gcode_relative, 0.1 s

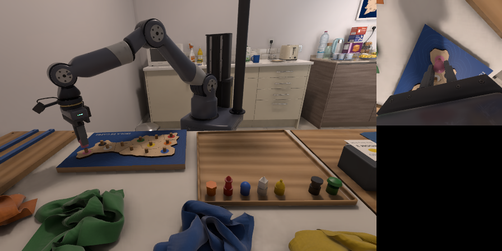R 619 -216 879, 0 1 -100, -24 -97 -1, 26. Base. Camera 944 394 1170, -80 -45 -40, -47 88 -4

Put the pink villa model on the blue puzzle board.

G91 G1 X0.0 Y0.0 Z0.0 A0.0 B0.0 C0.0 S0.0
